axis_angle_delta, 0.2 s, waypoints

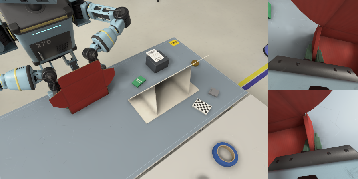R 541 -112 25, 43 1 -90, 1 -100 0, 9. L 536 128 37, 45 1 -89, 1 -100 0, 9. Base. Camera 1196 -115 879, -49 36 -80, 59 81 0

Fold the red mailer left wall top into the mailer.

right position: 0.0 -0.1 -1.0; rotation: -0.34 -0.93 0.14 0.2; gripper: 0.8
left position: 0.0 -0.2 -2.1; rotation: -0.33 0.69 -0.64 0.8; gripper: 0.8
base: 0.0 0.0 0.0
